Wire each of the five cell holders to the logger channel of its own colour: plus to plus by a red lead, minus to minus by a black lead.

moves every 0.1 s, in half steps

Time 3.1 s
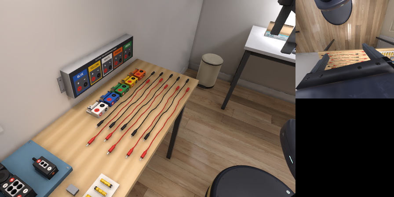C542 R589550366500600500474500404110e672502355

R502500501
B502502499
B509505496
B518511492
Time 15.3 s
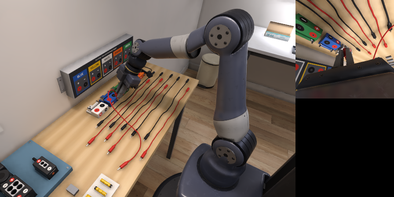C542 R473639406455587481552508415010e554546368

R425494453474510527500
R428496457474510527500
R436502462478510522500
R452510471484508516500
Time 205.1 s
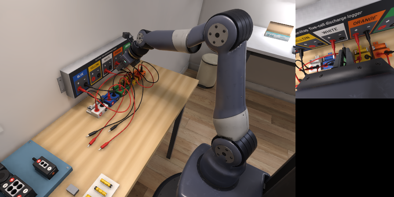C542 R471629446446579529547500588010e555547372

R480520507
R487506507
R494500503
R496498503
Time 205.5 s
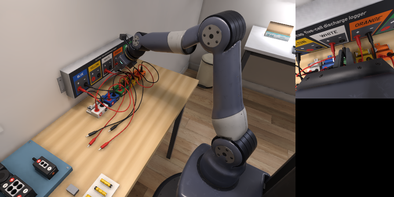C542 R468631447446579529548500588010e552549374

R497498501
hold
hold
hold
hold
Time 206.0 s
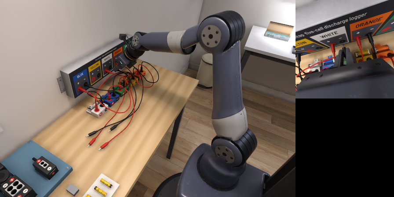C542 R468631447446579529548500588010e552549374

R497500501501502503500
R494500503501504503500
R493500505
R491498504
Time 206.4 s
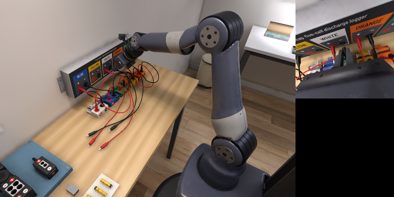C542 R466631448446578531549500587010e551549375

R490498506
R489500508
R487498507500500500500
R483498509
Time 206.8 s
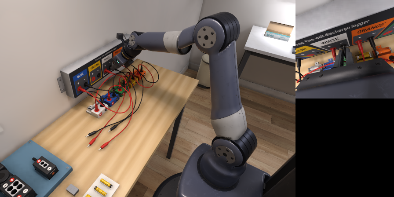C542 R464631449447579530549500587010e550550376

R482500511
R479500513
R479500513
hold
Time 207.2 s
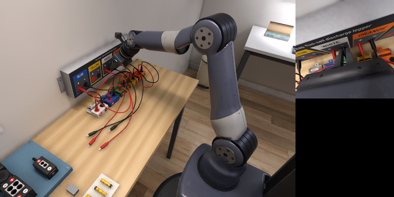C542 R463631450447580530549500587010e548551377

R493500505
R499500502
R500500500
hold
